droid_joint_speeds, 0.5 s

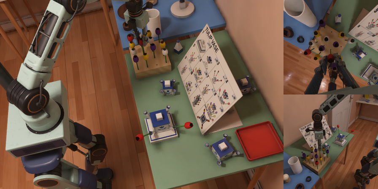R joints -38 48 4 82 -4 49 -2, 473 387 152, 2 2 -100, 71 -70 0, 27. Torso joints 411. Base. Camera 407 -663 1212, 0 57 -82, 97 -19 -13

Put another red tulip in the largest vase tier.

[-0.22, -0.54, -0.13, 0.39, -0.21, 0.17, 0.24, 0.84, 0.000, 0.000, 0.000, 0.000]
